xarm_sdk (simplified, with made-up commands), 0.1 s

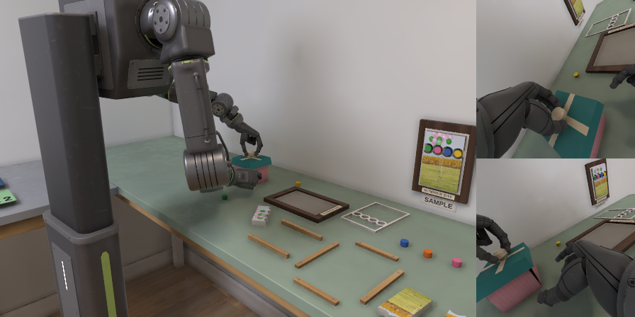R 442 -57 52, 69 55 -47, 62 -78 0, 42, tips 13 2 105, 12 77 105, 6 36 63, -8 34 55, -18 33 50. L 534 14 107, -1 -3 -100, -79 62 -1, 20, tips 13 -23 105, 20 -56 106, 5 -56 105, -9 -36 47, -18 -35 43. Base. Camera -453 -875 480, 69 67 -28, 69 -72 -2
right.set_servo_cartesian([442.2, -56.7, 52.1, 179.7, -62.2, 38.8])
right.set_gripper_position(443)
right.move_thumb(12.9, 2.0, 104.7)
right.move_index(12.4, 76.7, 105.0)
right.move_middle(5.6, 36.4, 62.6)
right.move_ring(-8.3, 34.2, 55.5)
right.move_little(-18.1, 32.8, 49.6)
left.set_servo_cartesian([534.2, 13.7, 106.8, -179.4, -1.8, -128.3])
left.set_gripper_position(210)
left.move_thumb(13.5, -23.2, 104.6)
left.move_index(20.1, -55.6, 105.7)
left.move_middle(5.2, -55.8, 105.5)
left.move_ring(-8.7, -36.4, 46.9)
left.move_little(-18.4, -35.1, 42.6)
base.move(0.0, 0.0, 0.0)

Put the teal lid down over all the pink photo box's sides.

right.set_servo_cartesian([442.0, -56.8, 52.1, 179.7, -62.2, 38.8])
right.set_gripper_position(438)
right.move_thumb(12.4, 2.2, 104.7)
right.move_index(12.6, 75.9, 105.7)
right.move_middle(5.6, 36.4, 62.2)
right.move_ring(-8.3, 34.2, 55.6)
right.move_little(-17.9, 32.8, 49.7)
left.set_servo_cartesian([534.1, 13.8, 106.7, -179.4, -1.8, -128.3])
left.set_gripper_position(179)
left.move_thumb(13.5, -23.7, 104.6)
left.move_index(20.2, -55.6, 105.7)
left.move_ring(-9.0, -35.8, 46.6)
left.move_little(-18.1, -35.1, 42.5)
base.move(-0.3, -0.2, 0.0)
